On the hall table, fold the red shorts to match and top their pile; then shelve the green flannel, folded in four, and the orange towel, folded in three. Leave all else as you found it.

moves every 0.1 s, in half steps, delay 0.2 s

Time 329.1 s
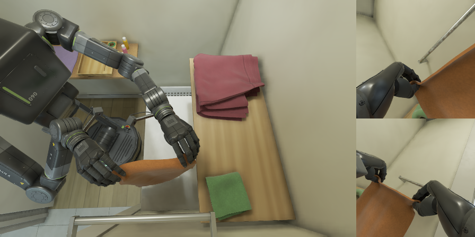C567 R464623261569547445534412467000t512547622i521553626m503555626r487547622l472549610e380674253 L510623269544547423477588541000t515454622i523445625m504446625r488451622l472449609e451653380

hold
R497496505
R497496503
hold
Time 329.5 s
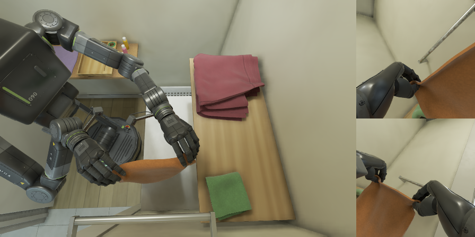C567 R464623261569547445534412467000t512547622i521553626m503555626r487547622l472549610e381674253 L510623270544547423477588541000t515454622i523445625m504446625r488451622l472449609e451654380

hold
hold
hold
hold
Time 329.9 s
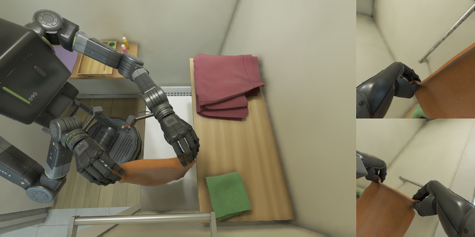C567 R464623261569547445534412467000t512547622i521553626m503555626r487547622l472549610e381674254 L510623270544547423477588541000t515454622i523445625m504446625r488451622l472449609e451654380

hold
hold
hold
hold
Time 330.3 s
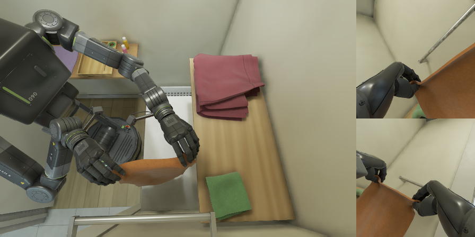C567 R464623261569547445534412467000t512547622i521553626m503555626r487547622l472549610e381674254 L510623270544547423477588541000t515454622i523445625m504446625r488451622l472449609e451654380

hold
hold
hold
hold
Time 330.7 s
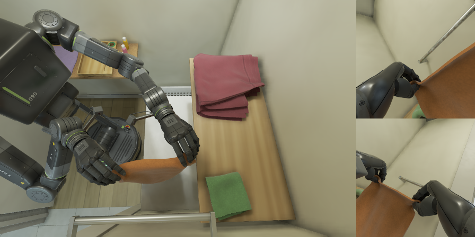C567 R464623261569547445534412467000t512547622i521553626m503555626r487547622l472549610e381674253 L510623270544547423477588541000t515454622i523445625m504446625r488451622l472449609e451654380

hold
hold
hold
hold
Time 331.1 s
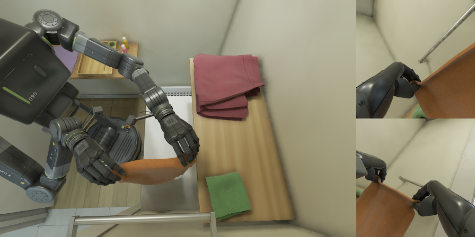C567 R464623261569547445534412467000t512547622i521553626m503555626r487547622l472549610e381674253 L510623270544547423477588541000t515454622i523445625m504446625r488451622l472449609e451654380

hold
hold
hold
R496504507 L496502507
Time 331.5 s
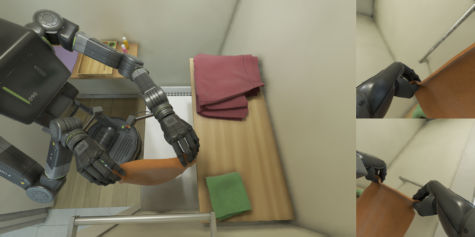C567 R464623261569547445534412467000t512547622i521553626m503555626r487547622l472549610e381674253 L510623270544547423477588541000t515454622i523445625m504446625r488451622l472449609e451654380

R495510514 L495510514502500499500
R495518522 L496518524502500501500
R493522529501500502500 L493520529
R492526539501498504500 L489524538502500501500
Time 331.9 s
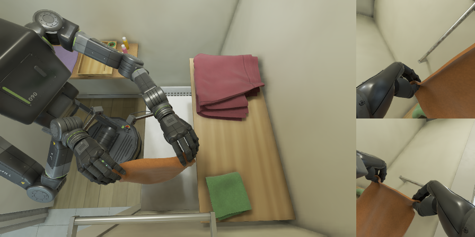C567 R464624262569547445534412467000t512547622i521553626m503555626r487547622l472549610e380675254 L510624271544548424477588542000t515454622i523445625m504446625r488451622l472449609e451655381

R489526546503496503500 L489526546502500501500
R486526551503494503500 L488526551505500503500
R486524551503494503500e497514519 L486524551
R486526549503492503500e496514517 L486524549502502501500
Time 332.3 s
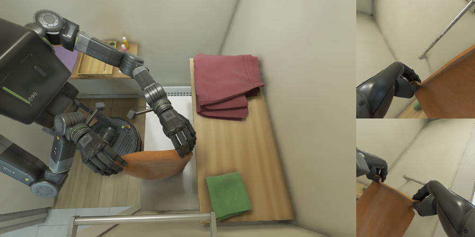C567 R463630269569549447536413466000t512547622i521553626m503555626r487547622l472549610e380679258 L509630278543549424476587543000t515454622i523445625m504446625r488451622l472449609e450659388

R487528545503494503500e492516518 L487528547502502501500
R488534542503494503500e489520521 L489532544505500503500
R490536542503494503500e487518520 L490534540505500503500
R489540538503494503500e484520517 L490540540
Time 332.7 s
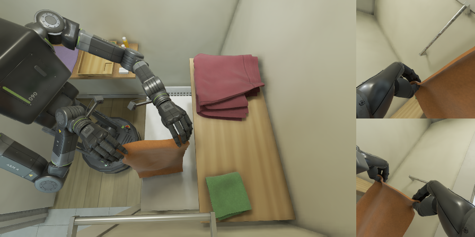C567 R460636280571552451539414466000t512547622i521553626m503555626r487547622l472549610e378683264 L506636289542552425475586545000t515454622i523445625m504446625r488451622l472449609e448664401

R489542536e481518515 L489540538504500501500
R489544536503496503500 L489544536
R491544535503494503500 L490542534502500501500
R490544534503494503500 L492546533503500503500
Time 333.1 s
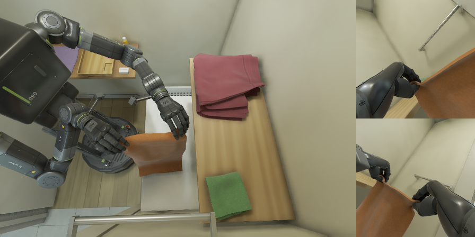C567 R459645288571554454542416466000t512547622i521553626m503555626r487547622l472549610e375687267 L505644297542555427473584548000t515454622i523445625m504446625r488451622l472449609e445667410

R490544532501494504500 L492544531505500503500
R490544532503496503500 L490544532
R491546529503496503500 L490546532504502501500
R491546529503496503500e482512509 L491546529
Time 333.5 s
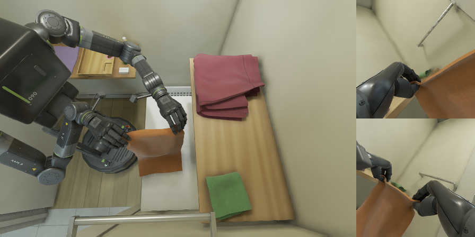C567 R457653294571556458545417467000t512547622i521553626m503555626r487547622l472549610e371689269 L503653303541556428472583549000t515454622i523445625m504446625r488451622l472449609e443669415

R491546527501496504500e483510505 L493544529504500501500
R492542525503496503500e483510506 L492544525505500503500
R492536518502496501500e485510506 L492534518
R493526514e489506505 L495526514502500501500
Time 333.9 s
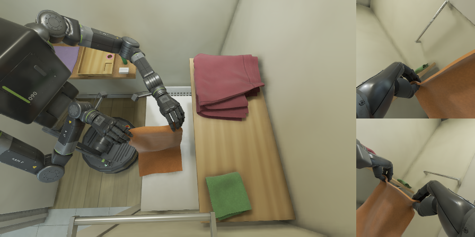C567 R456664301571558461548419467000t512547622i521553626m503555626r487547622l472549610e366693272 L502664310540559430472581552000t515454622i523445625m504446625r488451622l472449609e439669424

R494520510501498502500 L494520510
L497508505
R496502501
hold
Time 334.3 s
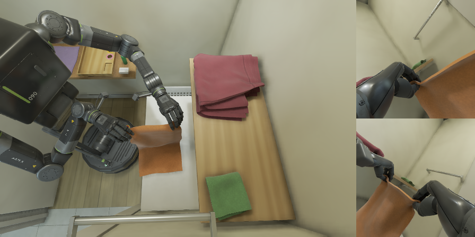C567 R455669304571559462549420467000t512547622i521553626m503555626r487547622l472549610e365694273 L501669313539560430471580553000t515454622i523445625m504446625r488451622l472449609e438669427

hold
hold
hold
R497498495 L497496497
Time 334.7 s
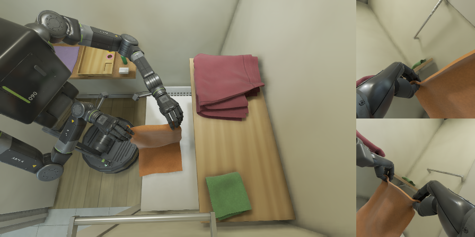C567 R455670304571560463550420467000t512547622i521553626m503555626r487547622l472549610e364694273 L501669313539560430471580553000t515454622i523445625m504446625r488451622l472449609e438669427

hold
hold
hold
L498498499
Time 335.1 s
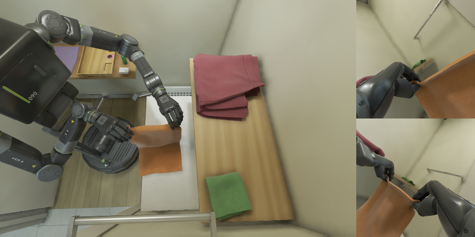C567 R455670304571560463550420467000t512547622i521553626m503555626r487547622l472549610e364694272 L501669313539560430471580553000t515454622i523445625m504446625r488451622l472449609e438669427

hold
hold
hold
hold
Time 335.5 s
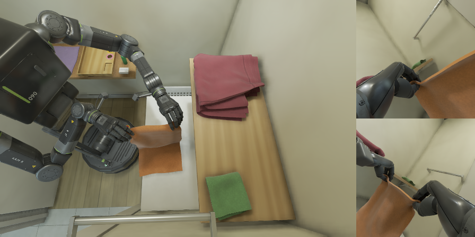C567 R455670304571560463550420467000t512547622i521553626m503555626r487547622l472549610e364694272 L501669313539560430471580553000t515454622i523445625m504446625r488451622l472449609e438669427

hold
R498504499 L499504496
R497510497502502501500 L498512494502500501500
R496516493503502503500 L499518490
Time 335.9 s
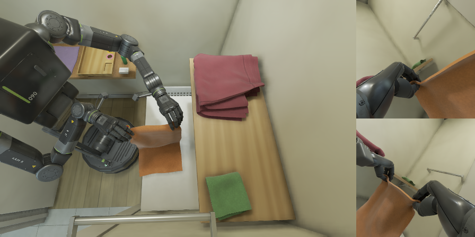C567 R455670304571560463550420467000t512547622i521553626m503555626r487547622l472549610e364694272 L501669313539560430471580553000t515454622i523445625m504446625r488451622l472449609e438669427

R498518486503504505500 L500518484505498503500
R502518475503504505500 L503520472505498503500
R505518464506504507500 L505520462507498504500
R507518457506504507500 L509518454507498504500
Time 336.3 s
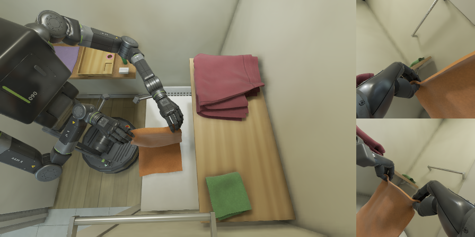C567 R455673302569562462551422464000t512547622i521553626m503555626r487547622l472549610e363694273 L501673311539562432469578554000t515454622i523445625m504446625r488451622l472449609e438670425

R509520454506504507500 L509518454509498504500
R507520457504504507500e494494477 L508520459509498504500
R506524461503504505500e494494479 L507524463507496502500
R506526466503506505500e494496483 L505526464507496502500
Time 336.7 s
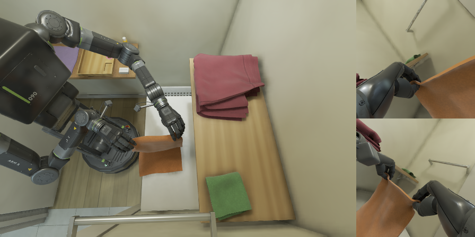C567 R457678294565567463554426460000t512547622i521554626m503555626r487547622l472549610e361694269 L503678302537567436466574558000t515454622i523445625m504446625r488451622l472449609e440672416

R504530468506506507500 L504530466507498504500
R504530468506506507500 L504528468507498504500
R505532470506504507500 L505532470505498505500
R505532470505504505500 L505532470507498502500
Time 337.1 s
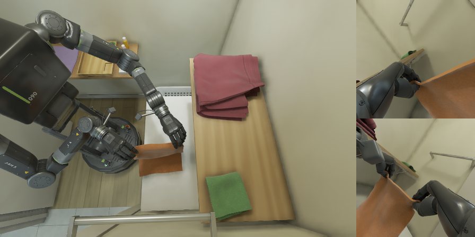C567 R459684287560571463555430456000t512547622i521554626m503555626r487547622l472549610e359693266 L505684295536571440463570561000t515454622i523445625m504446625r488451622l472449609e440674407

R505532470505504505500 L507532469507498502500
R505534470504506507500 L505532470507498502500
R505532470504506507500 L505534470507498504500
R505532472506504507500 L505532470507498504500
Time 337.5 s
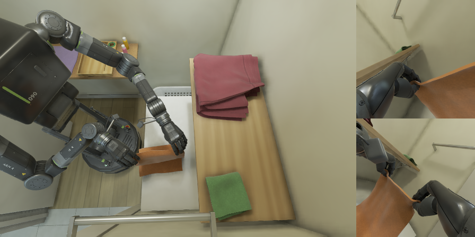C567 R460691281557574464556433451000t512547622i521554626m503555626r487547622l472549610e357693264 L506691289535575444461567563000t515454622i523445625m504446625r488451622l472449609e440675400

R505532472506504507500e497496488 L505530470507498504500
R505534472506504507500e499494488 L505532472507498504500
R505532472506504507500 L505532472510500506500
R505534472508504506500 L507532471510500506500
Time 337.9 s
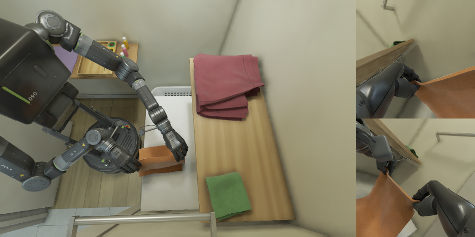C567 R461698275551578465558438447000t512547622i521554626m503555626r487547622l472549610e356693263 L508698283534578448458562566000t515454622i523445625m504446625r488451622l472449609e440674392

R505532472508504506500 L507532471508500506500
R506534474506504509500 L505536472507500504500
R506532474506504507500 L504532474507500504500
R505530478506504507500 L502530477507500504500
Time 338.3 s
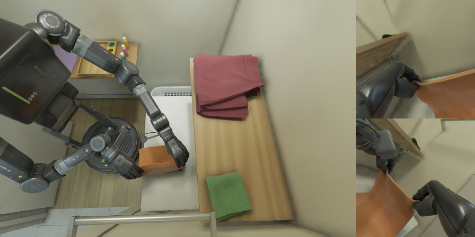C567 R463706269547582468559444442000t512547622i521554626m503555626r487547622l472549610e356692261 L509706277530583453455556570000t515454622i523445625m504446625r488451622l472449609e442670383

R503526481505504505500 L503524481507500504500
R503518487505502505500 L502518485505500503500
R501512489 L502512491504500501500l500501500
hold
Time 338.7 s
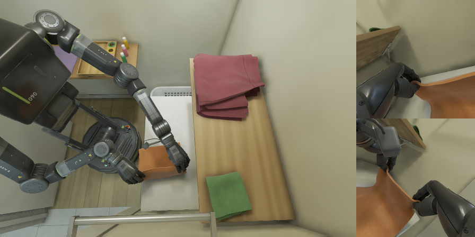C567 R464712264542586470560449439000t512547622i521554626m503555626r487547622l472549610e356692261 L510712273527586457454551573000t515454622i523445625m504446625r488451622l472449609e444664375

hold
L499496502
hold
hold
